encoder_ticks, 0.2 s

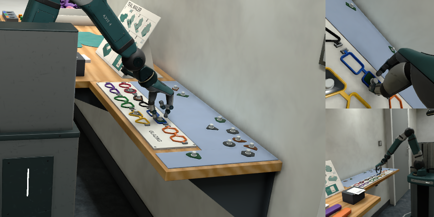R joints 85 10 130 0 -2, 116 -476 27, -2 -6 -100, 12 -99 6, 13, tips 15 27 125, 15 67 126, 6 43 71. Torso joints 485. Base. Camera -1479 195 653, 87 -37 -33, -35 -93 11
3015,2159,3523,2049,2025,13,15,27,125,15,67,126,6,43,71,485,0,0,2048

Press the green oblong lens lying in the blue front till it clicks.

3014,2148,3513,2069,2025,12,16,27,125,15,67,126,6,43,73,485,0,0,2048
